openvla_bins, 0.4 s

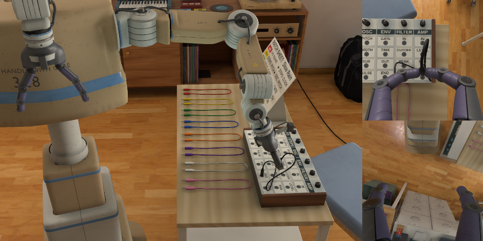R -301 -46 947, 1 82 57, 96 -17 23, 126, tips 0 -74 146, 0 74 147. L 311 139 1277, 44 74 51, 7 54 -84, 5, tips 0 11 130, 0 -11 131. Base. Camera 1732, -2 -82 -57

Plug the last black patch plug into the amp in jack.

128 128 128 128 128 128 255 128 128 128 128 128 128 184 136 135 136 167 82 0 128 128 128 128 128 128 128 128 128
